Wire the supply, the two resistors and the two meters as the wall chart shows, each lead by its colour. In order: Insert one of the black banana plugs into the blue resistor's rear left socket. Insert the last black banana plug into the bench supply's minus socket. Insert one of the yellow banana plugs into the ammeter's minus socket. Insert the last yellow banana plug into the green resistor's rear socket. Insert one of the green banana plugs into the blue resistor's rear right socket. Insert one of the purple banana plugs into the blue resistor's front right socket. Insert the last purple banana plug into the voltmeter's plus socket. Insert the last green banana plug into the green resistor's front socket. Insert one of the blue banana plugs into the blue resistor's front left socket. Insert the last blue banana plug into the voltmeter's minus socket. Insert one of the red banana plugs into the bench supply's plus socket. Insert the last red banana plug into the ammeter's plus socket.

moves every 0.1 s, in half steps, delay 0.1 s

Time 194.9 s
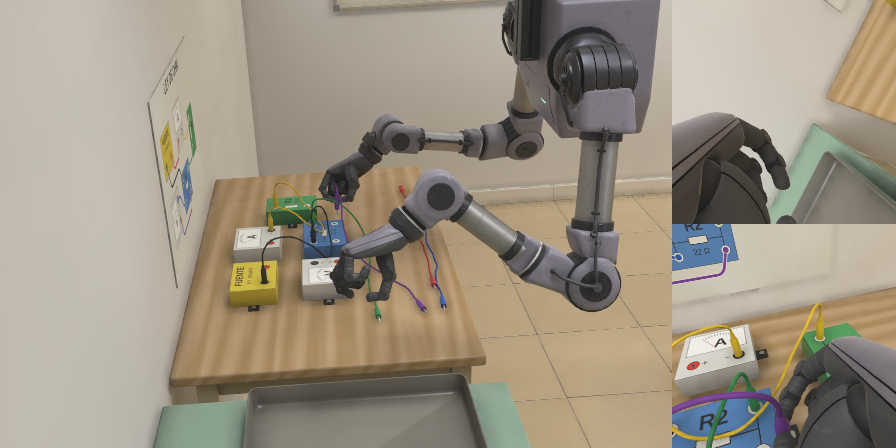C525 R487709725478578442413511548000t515535608i522555610m505545562r488543556l472540551e602677741 L498678554481590462597512479010t515471608i522436609m505456574r489460566l473462559e596682570

R495502484502498499500
R491502469
R491504469502500499500
R495508481502500499500
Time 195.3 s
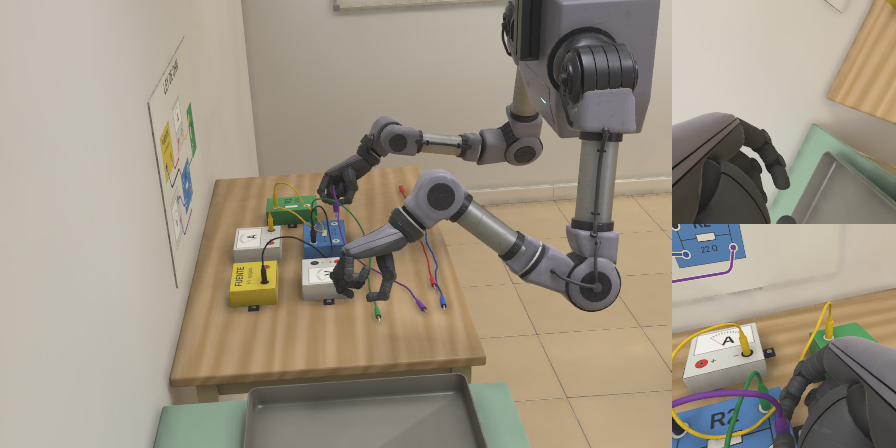C525 R486709721478579442413511547000t515535608i522555610m505545562r488543556l472540551e600679737 L498678554481590462597512479010t515471608i522436609m505456574r489460566l473462559e596682570

R498512494
R499514498
R500516500502500499500
R500514500
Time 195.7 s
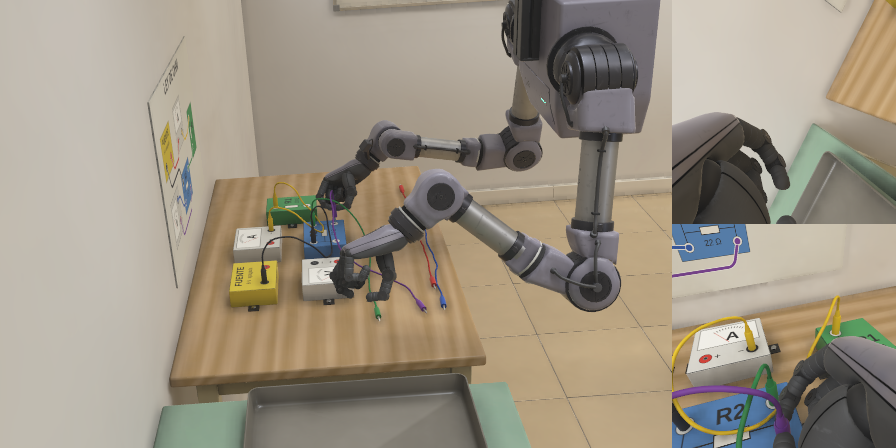C525 R485712720479579443413511547000t515535608i522555610m505545562r488543556l472540551e599681732 L498678554481590462597512479010t515471608i522436609m505456574r489460566l473462559e596682570

R500510500t502508497i499491494
Rt502509496i499489493
Rt502511495i499488492
Rt502513494i499487491
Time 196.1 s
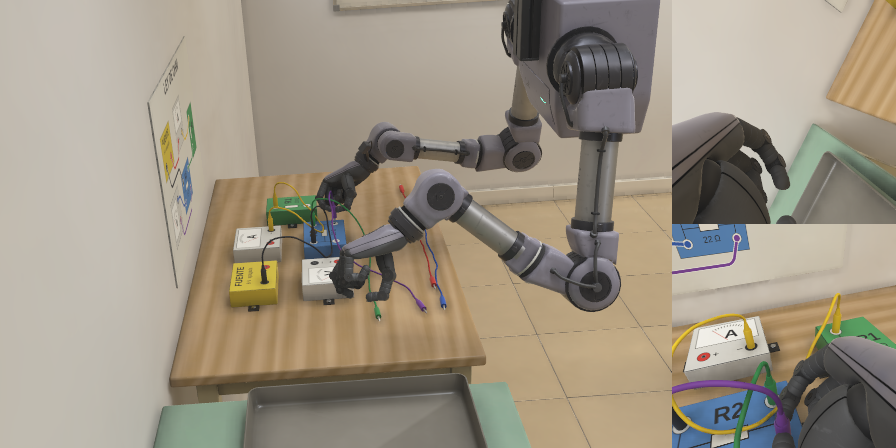C525 R485712720479579443413511547000t515534608i522555609m505545562r488543556l472540551e599681731 L498678554481590462597512479010t515471608i522436609m505456574r489460566l473462559e597682570

Rt503515493i499486490
R504506499t503517492i499484489
R504500499
R504496499
R502494499
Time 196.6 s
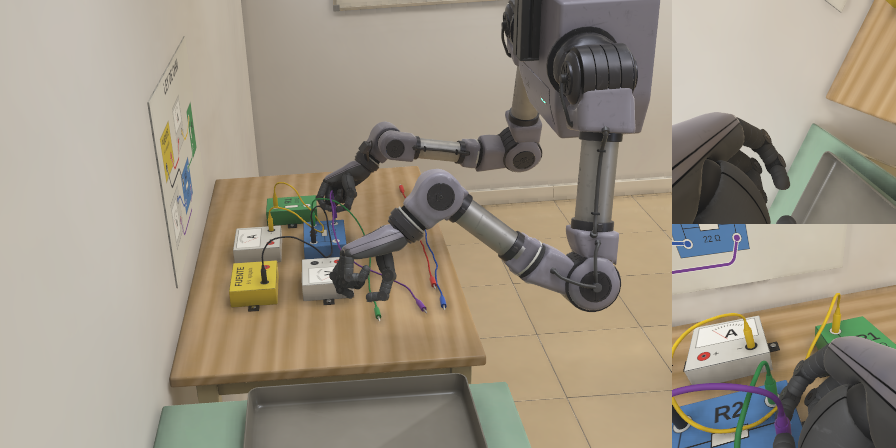C525 R485712720479580443413511547000t515535608i522555610m505545562r488543556l472540551e599681731 L498678554481590462597512479010t515471608i522436609m505456574r489460566l473462559e597682570

Rt503512495i499488492
R497496500t503507497i500492495r500501499l500501500
hold
hold
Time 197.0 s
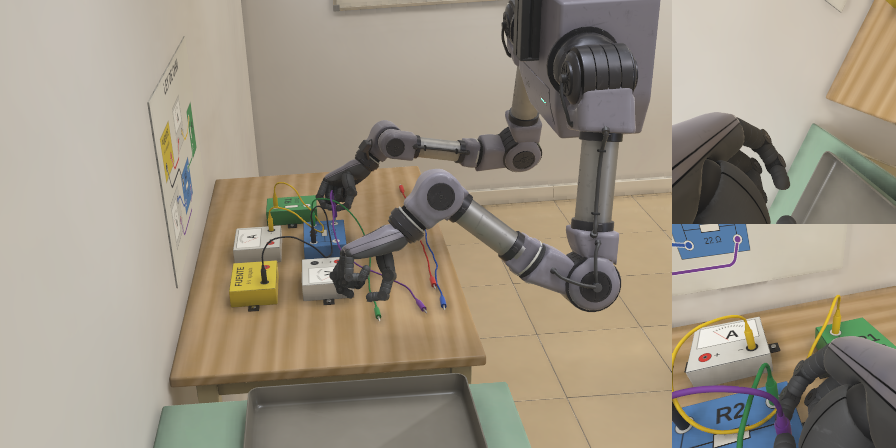C525 R485711720479580443413511547000t515535608i522555610m505545562r488543555l472540551e599681732 L498678554481590462597512479010t515471608i522436609m505456574r489460566l473462559e596682569

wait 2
R498502501
hold
R498504501
R500506500
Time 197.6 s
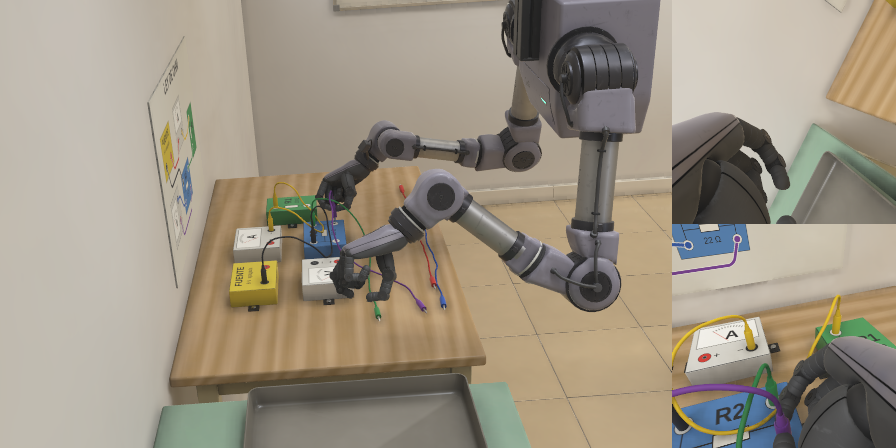C525 R485711720479580443413511547000t515535608i522555610m505545562r488544555l472541551e598681732 L498678554481590462597512479010t515471608i522436609m505456574r489460566l473462559e596682570

R499508498
R500510500
Rt502508497i499491495
Rt502510496i499490494
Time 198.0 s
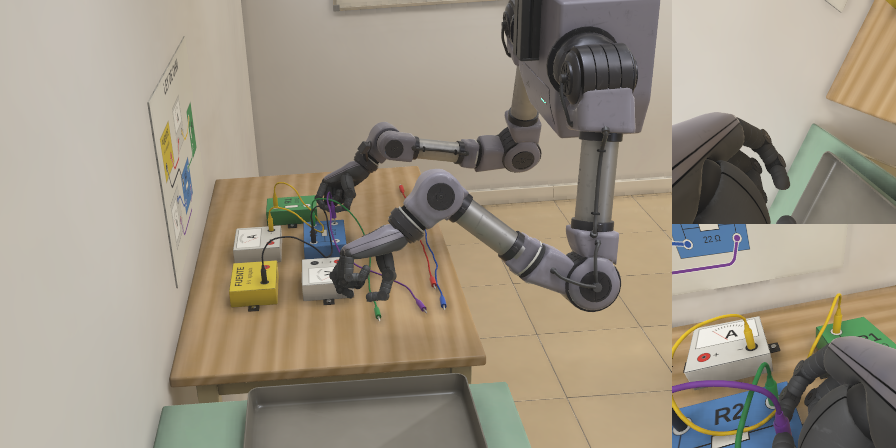C525 R485712720479579443413511547001t516534608i522555609m505545562r488544555l472541551e598681731 L498678554481590462597512479010t515471608i522436609m505456574r489460566l473462559e596682570

Rt502512495i499488493
Rt502514494i499487492
Rt503515493i499486491
Rt503517492i499484489
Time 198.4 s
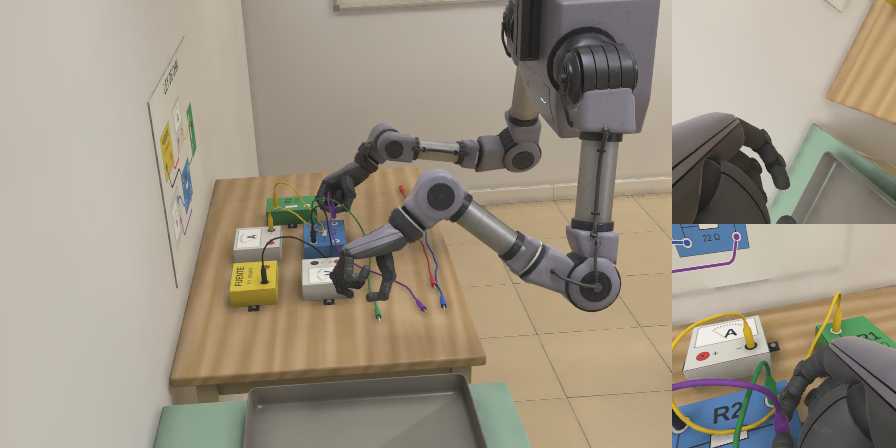C525 R485713720479580443413511547000t516534608i522555610m505545562r488544555l472541551e598681731 L498678554481590462597512479010t515471608i522436609m505456574r489460566l473462559e597682570

R502504499
hold
hold
hold
hold
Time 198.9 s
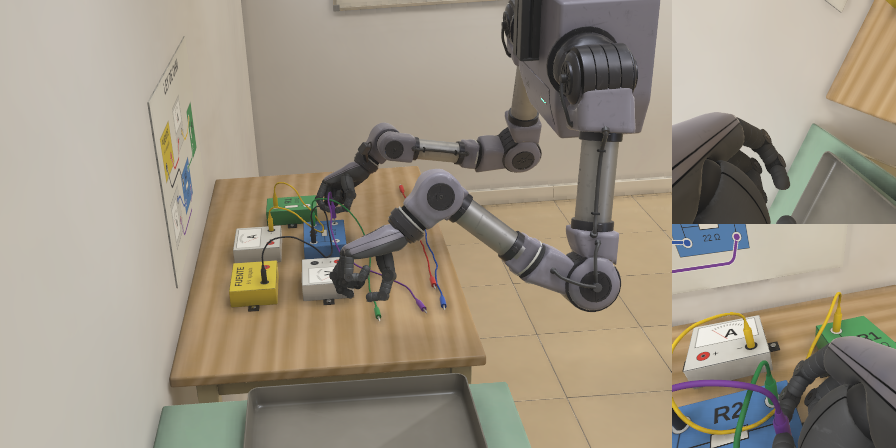C525 R485713720479580443413511547000t515534608i522555610m505545562r488544555l472541551e598681731 L498678554481590462597512479010t515471608i522436609m505456574r489460566l473462559e597682570

R502500499
R502498499
hold
R500500497t503512494i499488492
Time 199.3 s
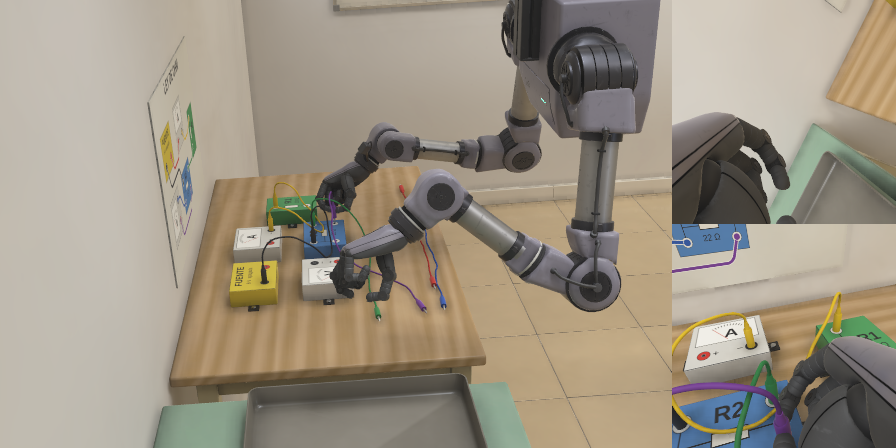C525 R485713720479580443413511547000t515535608i522555610m505545562r488544555l472541551e598681731 L498678554481590462597512479010t515471608i522436609m505456574r489460566l473462559e596682570

Rt503507497i499492495
R500502500
R500504500
R500504500
